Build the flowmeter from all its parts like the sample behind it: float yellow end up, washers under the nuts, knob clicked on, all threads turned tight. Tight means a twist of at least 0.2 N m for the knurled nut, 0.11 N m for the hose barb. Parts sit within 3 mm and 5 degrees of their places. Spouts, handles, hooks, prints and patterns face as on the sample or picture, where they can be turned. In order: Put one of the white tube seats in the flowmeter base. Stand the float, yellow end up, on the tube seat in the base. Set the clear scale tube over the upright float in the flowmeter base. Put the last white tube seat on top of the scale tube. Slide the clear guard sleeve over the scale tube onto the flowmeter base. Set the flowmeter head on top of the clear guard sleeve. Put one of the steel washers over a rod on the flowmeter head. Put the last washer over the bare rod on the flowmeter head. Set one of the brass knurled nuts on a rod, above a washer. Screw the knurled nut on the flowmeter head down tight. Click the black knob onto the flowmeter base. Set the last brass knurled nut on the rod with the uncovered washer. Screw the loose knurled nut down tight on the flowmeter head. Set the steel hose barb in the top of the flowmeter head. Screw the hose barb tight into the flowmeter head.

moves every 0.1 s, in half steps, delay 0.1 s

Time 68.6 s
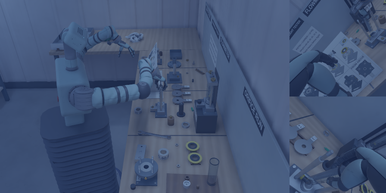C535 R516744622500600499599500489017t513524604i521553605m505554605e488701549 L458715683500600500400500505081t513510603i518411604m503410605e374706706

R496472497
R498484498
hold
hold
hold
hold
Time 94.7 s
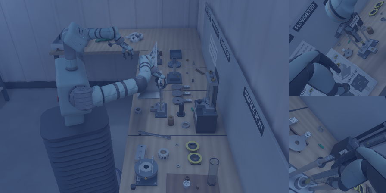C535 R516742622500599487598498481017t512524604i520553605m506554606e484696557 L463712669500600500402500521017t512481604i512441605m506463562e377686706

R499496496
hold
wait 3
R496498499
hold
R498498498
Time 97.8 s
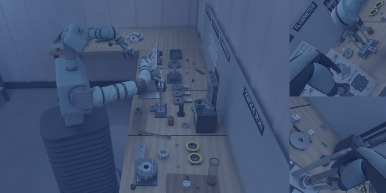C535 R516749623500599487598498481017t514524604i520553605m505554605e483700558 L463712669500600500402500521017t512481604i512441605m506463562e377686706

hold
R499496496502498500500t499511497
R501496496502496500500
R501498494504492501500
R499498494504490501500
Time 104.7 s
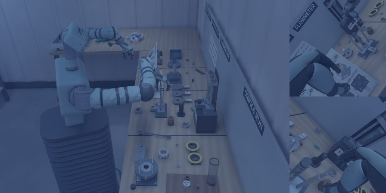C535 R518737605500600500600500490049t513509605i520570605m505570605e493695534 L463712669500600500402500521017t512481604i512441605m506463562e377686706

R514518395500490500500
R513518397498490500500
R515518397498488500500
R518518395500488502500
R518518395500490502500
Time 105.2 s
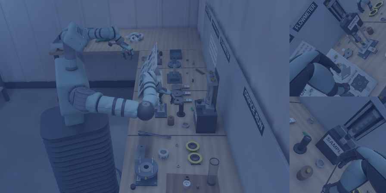C535 R523743576501600500600499501048t513509605i520570605m505570605e492701504 L463712669500600500402500521017t512481604i512441605m506463562e377686706

R515518397500490500500
R515518397500490500500
R516516395500490500500
R516516395500490500500
R515518397500490500500
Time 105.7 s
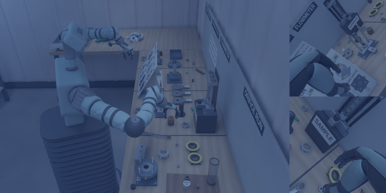C535 R528748548500600500599500511048t513509605i520570605m505570605e481702476 L463712668500600500402500521017t512481604i512441605m506463562e377686706

R515518399498488500500
R515518397498488500500
R517516397500490500500 L498498500
R515516399500490500500
R515516399500490500500
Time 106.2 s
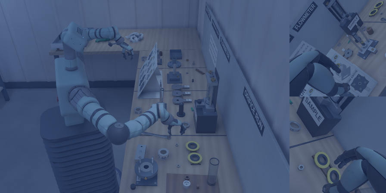C535 R532754519500600500598500522048t513509605i520570605m505570605e465695458 L463712668500600500402500521017t512481604i512441605m506463562e377686706

R515518397500488500500
R515518399500488500500
R515516399500490500500
R515516399500490500500
R517516399498488500500
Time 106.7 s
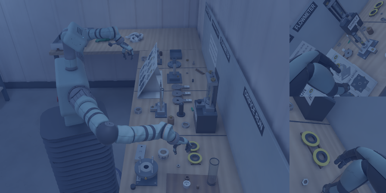C535 R537759491500600500595500532048t513509605i520570605m505570605e455688452 L463712668500600500402500521017t512481604i512441605m506463562e377686706

R515518401498488500500
R514526407500488498500
R512538419500488498500
R508550442498488500500
R502558466498490500500
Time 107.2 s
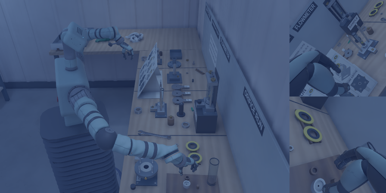C535 R541768466500600501591500542048t513509605i520570605m505570605e454695451 L463712668500600500402500521017t512481604i512441605m506463562e377686706

R500546486498492500500
R499526496
R498510502
hold
hold
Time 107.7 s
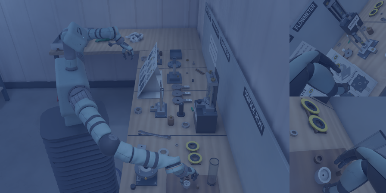C535 R542778463500600500589500546048t513509605i520570605m505570605e455705453 L463712668500600500402500521017t512481604i512441605m506463562e377686706

hold
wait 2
R498496502
R499496504
hold
hold
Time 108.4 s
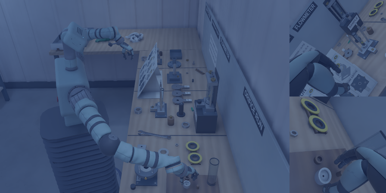C535 R542778463500600500589500546048t513509605i520570605m505570605e455705453 L463712668500600500402500521017t512481604i512441605m506463562e377686706

hold
R495504503
R493512505500500498500
R493522505
R493530505
R493526503
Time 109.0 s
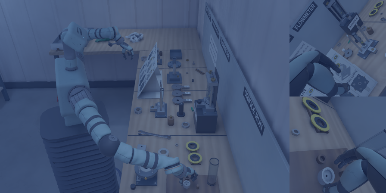C535 R541781464500600500589500546048t513509605i520570605m505570605e455707453 L463712668500600500402500521017t512481604i512441605m506463562e377686706

R496514501
R498504500
hold
hold
R498496502t500502500i500497500m500497500
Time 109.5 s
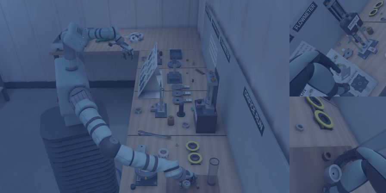C535 R541785464500600500589500546048t513509605i520570605m505570605e455710454 L463712668500600500402500521017t512481604i512441605m506463562e377686706

Rt500504500i500495500m500495500
Ri500495500m500495500
Rt500504500i500495500m500495500
Rt500504500i500495500m500495500
Rt500504500i500495500m500495500
Rt500505500i500495500m500495500
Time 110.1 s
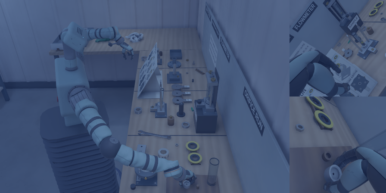C535 R541785465500600500589500546037t513514605i520563605m505563605e455710454 L463712668500600500402500521017t512481604i512441605m506463562e377686706

Rt500505500i500496500m500495500
Rt500500499i500496500m500495500
Rt500503499i500499500m500499499
Rt500508498i499498499m500498498
Rt501514498i499497499m500497498
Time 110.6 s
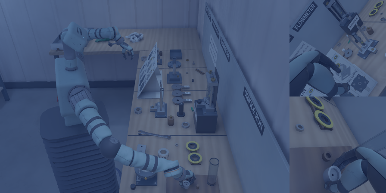C535 R541785465500600500589500546031t513515605i520558605m505558606e455710454 L463712668500600500402500521017t512481604i512441605m506463562e377686706

R498496500m500495499
R498486500t501511498i500495499
R498472502m500494498
R497450508
R495430515i499495499e494442489
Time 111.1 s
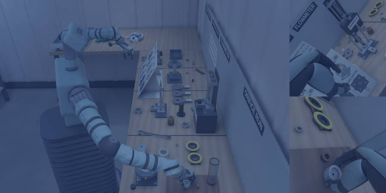C535 R541783465500600500589500546029t513518604i520559605m505560605e455708453 L463712668500600500402500521017t512481604i512441605m506463562e377686706

R491422539
R487426563
R484440583
R482456596
R481466602
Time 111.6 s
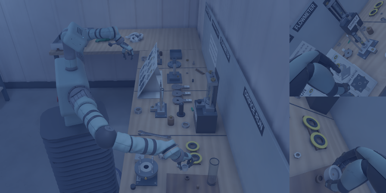C535 R539765478501600499589500546029t513518604i520559605m505559605e453691451 L463712668500600500402500521017t512481604i512441605m506463562e377686706

R483468603
R483468603
R481468604
R481468604
R481468602
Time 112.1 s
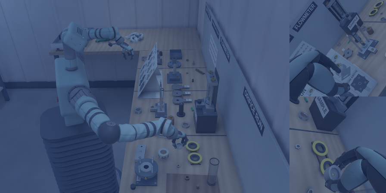C535 R534757506501600499589500546029t513518604i520559605m505559605e457689453 L463712668500600500402500521017t512481604i512441605m506463562e377686706

R481468600
R481468600
R481468602
R481468602
R483468601502500500500
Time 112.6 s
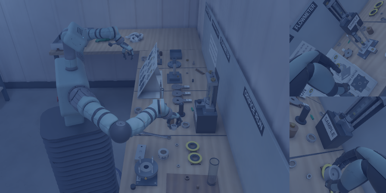C535 R529748534501600499589500546029t513518604i520559605m505559605e468695461 L463712668500600500402500521017t512481604i512441605m506463562e377686706

R481468602
R481468602
R481468600
R481468600
R481468600
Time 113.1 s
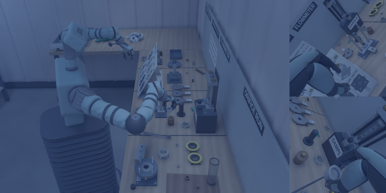C535 R525740563501600500589499546029t513518604i520559605m505559605e483699480 L463712668500600500402500521017t512481604i512441605m506463562e377686706

R481468600
R481468600
R481468600
R481468600
R481468600
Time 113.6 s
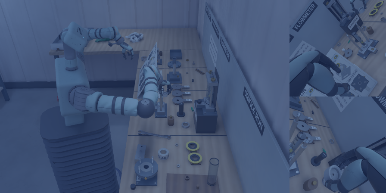C535 R520732591500600500589500546029t513518604i520559605m505559605e493696506 L463712668500600500402500521017t512481604i512441605m506463562e377686706

R480470596
R483480588502498500500
R485496575
R489520553
R495540530
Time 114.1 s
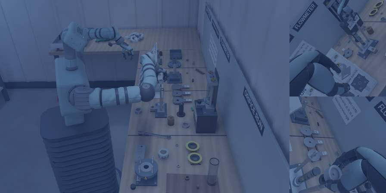C535 R516727617500600500588500547029t513518604i520559605m505559605e493692531 L463712669500600500402500521017t512481604i512441605m506463562e377686706

R496540512
R498528500
R498512498
hold
hold
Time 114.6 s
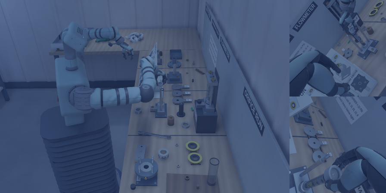C535 R515736622500600500588500547029t513518604i520559605m505559605e492698536 L463712668500600500402500521017t512481604i512441605m506463562e377686706

hold
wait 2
R499498494
hold
R499496496
R499496496
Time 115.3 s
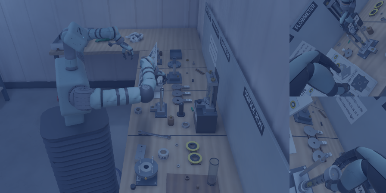C535 R515736622500600500588500547029t513518604i520559605m505559605e492698535 L463712669500600500402500521017t512481604i512441605m506463562e377686706

hold
hold
R503496496
R509496497
R512498498
R511498498
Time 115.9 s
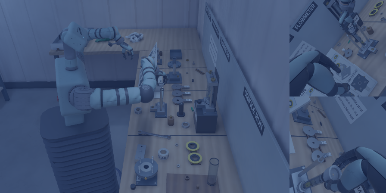C535 R517736622500600500588500547029t513518604i520559605m505559605e492698535 L463712669500600500402500521017t512481604i512441605m506463562e377686706

R507498497
hold
hold
hold
hold
R498504498
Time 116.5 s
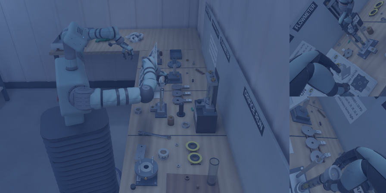C535 R518736622500600500588500547029t513518604i520559605m505559605e492698535 L463712669500600500402500521017t512481604i512441605m506463562e377686706

R498514498
R498520498
R498520498
R497516495
R499510496
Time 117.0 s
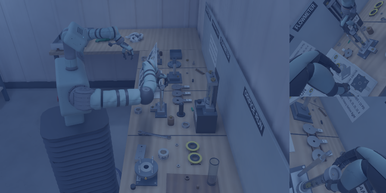C535 R518741622500600500588500547029t513518604i520559605m505559605e492701535 L463712669500600500402500521017t512481604i512441605m506463562e377686706

hold
hold
hold
R496498497500504500500
R492498497500506500500
R490498498500508500500
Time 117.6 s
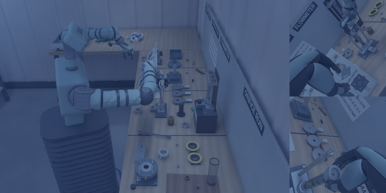C535 R518742622500600500589500546028t513518604i520559605m505559605e492702535 L463712669500600500402500521017t512481604i512441605m506463562e377686706

R488498498500510500500
R490498498500508500500
R492498499500506500500
hold
R496496497500502500500
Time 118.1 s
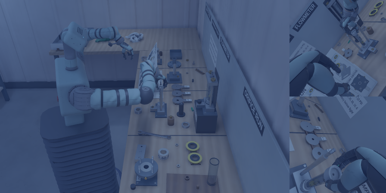C535 R516743622500600500592500539028t513518604i520559605m505559605e492701537 L463712669500600500402500521017t512481604i512441605m506463562e377686706

hold
Rt501508498m500496499
Rt501506499i500497499m500497499
Rt500502500i500499500m500499500
Rt499500500i500501500m500501500
Rt500499500i500502500m500501500
Rt500499500i500502500m500502500
Rt500498500i500503500m500503500
Rt500494500i500506500m500506500
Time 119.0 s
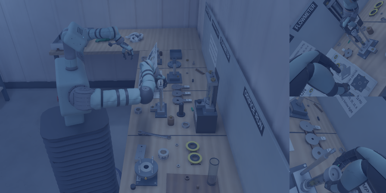C535 R515742622500600500592500539033t513516604i520561605m505561605e492701537 L463712669500600500402500521017t512481604i512441605m506463562e377686706

Rt500490500i500511500m500511500
Rt500489500i500512500m500512500
hold
Ri500505500
Rm500502500
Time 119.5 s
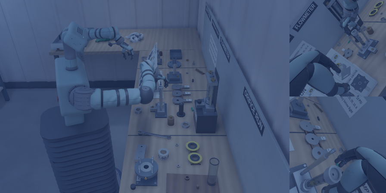C535 R515742622500600500592500539058t513504605i520575605m505575605e492701537 L463712669500600500402500521017t512481604i512441605m506463562e377686706

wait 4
R499494496
R499484496
R498476498
R493472493
R488468486500502500500
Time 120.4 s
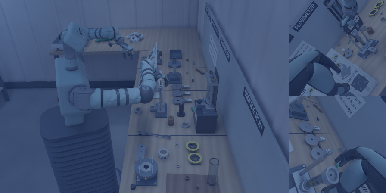C535 R515740622500600500592500538060t513503605i520575605m505576605e492700537 L463712669500600500402500521017t512481604i512441605m506463562e377686706

R478460472500506500500
R473454453500508500500
R485462435500510500500
R504472417498512500500
R522488404498514500500
